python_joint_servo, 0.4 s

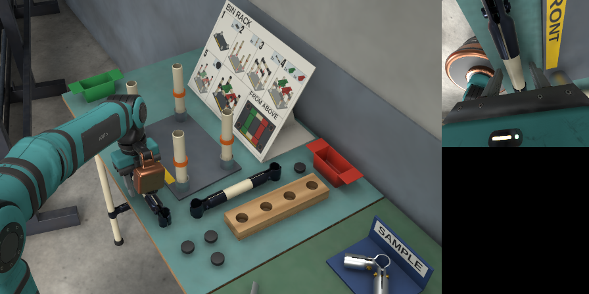R joints -8 -6 121 -8 72 138, 532 34 822, -11 -15 -98, 79 -61 0, 56. Camera -215 -468 1798, 68 26 -69, 35 -94 0
arm.servo_j([-0.133, -0.103, 2.115, -0.139, 1.263, 2.409])
arm.gripper.move(0.056)

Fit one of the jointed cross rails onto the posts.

arm.servo_j([-0.133, -0.101, 2.114, -0.139, 1.264, 2.408])
arm.gripper.move(0.000)
